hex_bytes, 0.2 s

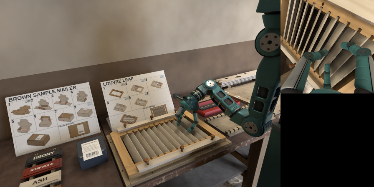R 172 505 763, -45 88 -18, 81 48 34, 57, tips 0 -7 153, 44 26 153, -45 26 153. Base. Camera 1369, -3 38 92, 100 8 0

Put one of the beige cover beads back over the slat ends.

8037ED7C38008008009E4800800800800800800800800800800800800
